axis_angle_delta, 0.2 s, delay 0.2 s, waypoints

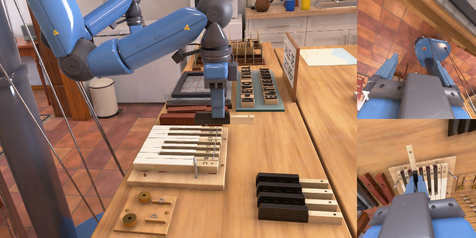R 449 -319 996, 1 -1 -100, -34 -94 0, 10. L 300 300 1010, 0 0 -100, 0 -100 0, 94. Base. Camera 267 -950 1294, 12 89 -43, 98 -17 -9

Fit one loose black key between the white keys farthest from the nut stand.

right position: -4.9 7.0 -1.0; rotation: 0.61 0.79 -0.08 0.8; gripper: 0.8
left position: 0.0 0.0 -0.1; rotation: 0.59 0.36 0.72 0.2
base: 0.0 0.0 0.0
